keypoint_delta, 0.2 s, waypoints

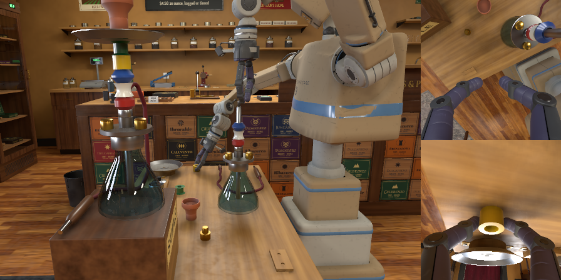R -69 442 1372, -49 87 -9, 19 0 -98, 27, tips 0 -22 146, 0 22 146. L 93 77 851, 0 100 0, 42 0 91, 22, tips 0 20 146, 0 -19 147. Base. Camera 462, 0 22 97, 100 1 0

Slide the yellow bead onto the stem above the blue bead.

R500500500503500485497500515t500514495i500481494 L500500500502500504498500496t500499500i500500500 B500500500
